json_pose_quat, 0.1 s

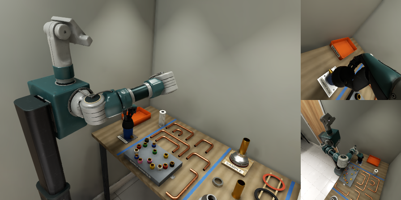R 465 25 1012, -1 -2 -100, 97 24 -1, 37, tips 15 19 124, 24 71 125, 5 71 125, -10 42 56, -22 41 51. Base. Camera -329 -690 1711, 73 50 -47, 59 -81 5
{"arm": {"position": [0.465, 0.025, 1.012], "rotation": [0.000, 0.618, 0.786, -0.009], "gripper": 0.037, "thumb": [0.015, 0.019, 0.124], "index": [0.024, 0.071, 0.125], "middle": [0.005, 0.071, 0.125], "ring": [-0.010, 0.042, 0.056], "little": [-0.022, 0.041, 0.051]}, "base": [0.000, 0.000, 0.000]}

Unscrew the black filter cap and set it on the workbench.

{"arm": {"position": [0.462, 0.025, 1.014], "rotation": [-0.008, 0.452, 0.892, -0.006], "gripper": 0.022, "thumb": [0.014, 0.053, 0.113], "index": [0.022, 0.052, 0.119], "middle": [0.005, 0.053, 0.118], "ring": [-0.010, 0.043, 0.056], "little": [-0.022, 0.042, 0.051]}}
